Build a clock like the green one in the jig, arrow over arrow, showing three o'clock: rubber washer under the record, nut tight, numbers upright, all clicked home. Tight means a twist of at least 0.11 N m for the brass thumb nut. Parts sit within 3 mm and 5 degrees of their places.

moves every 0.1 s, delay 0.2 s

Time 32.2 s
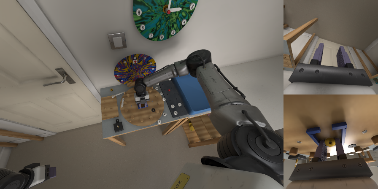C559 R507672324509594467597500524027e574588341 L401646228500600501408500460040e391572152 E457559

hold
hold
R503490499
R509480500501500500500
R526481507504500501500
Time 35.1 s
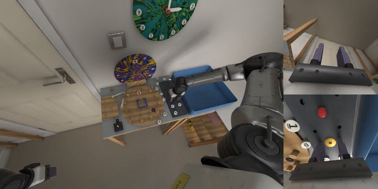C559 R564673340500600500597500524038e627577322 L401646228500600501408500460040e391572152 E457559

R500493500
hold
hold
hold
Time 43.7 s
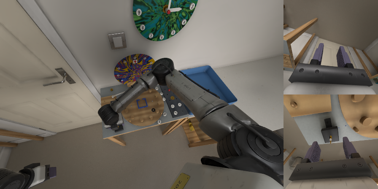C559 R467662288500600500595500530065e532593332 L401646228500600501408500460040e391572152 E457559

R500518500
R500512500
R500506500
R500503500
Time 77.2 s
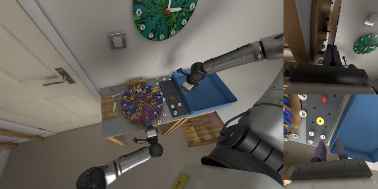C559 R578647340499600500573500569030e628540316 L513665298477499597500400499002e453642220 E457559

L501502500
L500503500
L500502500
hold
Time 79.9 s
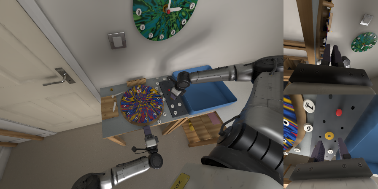C559 R565665341499600500572501569040e632576318 L511663285478499597500400499008e448644214 E457559

L444485478501508500500e438467472
L442488476500509500500e439462466
L441489476500510500500e443457462
L441489476500510500500e449453458
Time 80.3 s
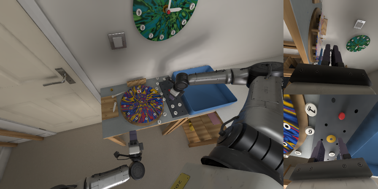C559 R564667341499600500572500569040e632582317 L489655276488498599500400498008e425633206 E457559

L441489476501510500500e455451455
L442489476501509500500e464457444
L442489477500509500500e474464432
L442489476500510500500e483467430
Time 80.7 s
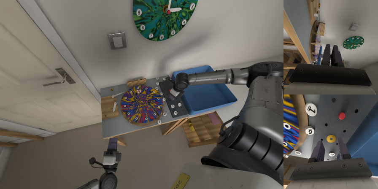C559 R564666341499600500572500569040e632582317 L464650266503498600500400498008e403613188 E457559

L443490476500510500500e491470435
L451491480500508500500e496474451
L463494485500506500500e498479470
L478496491500504500500e498485486
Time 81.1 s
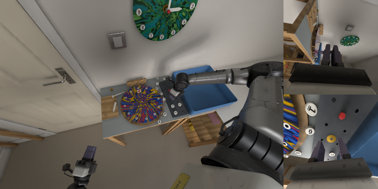C559 R564667341499600500572501569040e632582317 L440646256516498599500400498008e394599160 E457559

L491498496
hold
hold
hold
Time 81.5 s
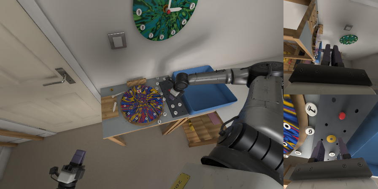C559 R564666341499600500572500569040e632582317 L432644252521498598500400498008e394592152 E457559

hold
R501509500
R501517501
R500519500
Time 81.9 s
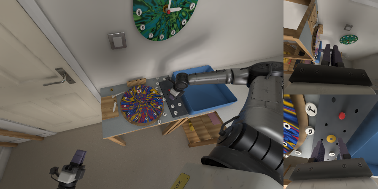C559 R564667341499600500572500570040e632582317 L432644252521498598500400498008e394592152 E457559

R500514500 L499500500
R500507500
hold
hold
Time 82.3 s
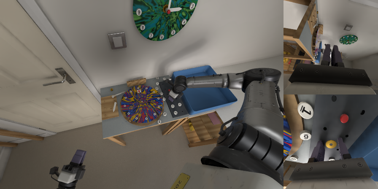C559 R564673341499600500572500569040e632589315 L432644252521498598500400498008e394592152 E457559

R500502500500500500497
R500502500500500500496
hold
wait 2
R500502500500500500497
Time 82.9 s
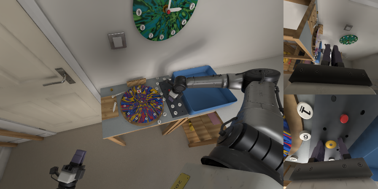C559 R564673341500600500572500569036e632590315 L432644252521498598500400498008e394592152 E457559

hold
R500502500500500500497
hold
R500502500500500500497
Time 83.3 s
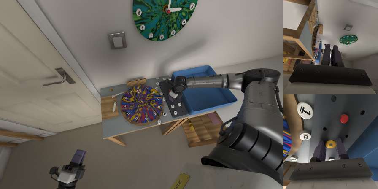C559 R564673341500600500572500569030e632590315 L432644252521498598500400498008e394592152 E457559

hold
R500502499500500500497
hold
hold
R500502499500500500496
R500502499500500500508
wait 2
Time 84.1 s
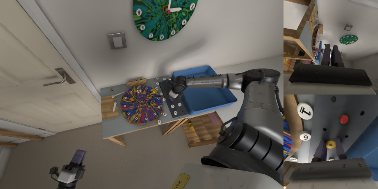C559 R564673341500600500572500570027e632590315 L432644252521498598500400498008e394592152 E457559

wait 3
R499491499
R495480498
R480476497
R464480494
R453486490
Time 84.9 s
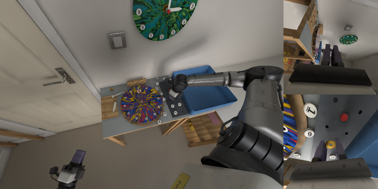C559 R562668341500600500572500570027e632587316 L432644252521498598500400498008e394592152 E457559

R450490489
R449492490500501500500
R449493491
R449493490
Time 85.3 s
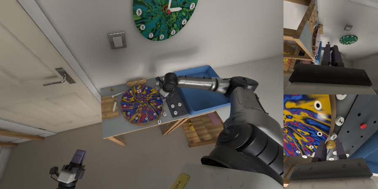C559 R543662337500600500572500569027e624604316 L432644252521498598500400498008e394592152 E457559

R450493490
R450493490
R452493491e452515509
R460494492e462503511
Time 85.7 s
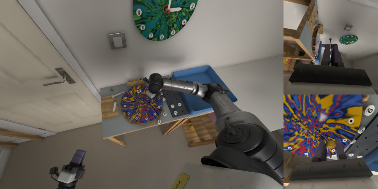C559 R521659333500600500572500569027e604621319 L432644252521498598500400498008e394592152 E457559

R472495495e472500508
R485498497
hold
hold
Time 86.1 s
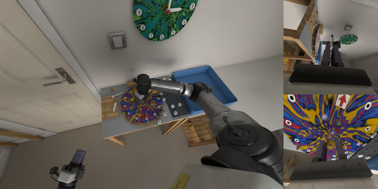C559 R506657330500600500572500569027e587624323 L432644252521498598500400498008e394592152 E457559

hold
hold
hold
R500509501
R500517501
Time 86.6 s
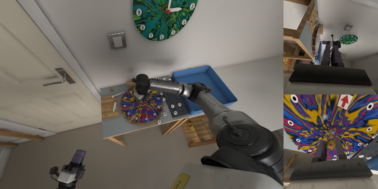C559 R506657330500600500572500569027e586625323 L432644252521498598500400498008e394592152 E457559

R500519500
R500516500
R499512501
R499508501
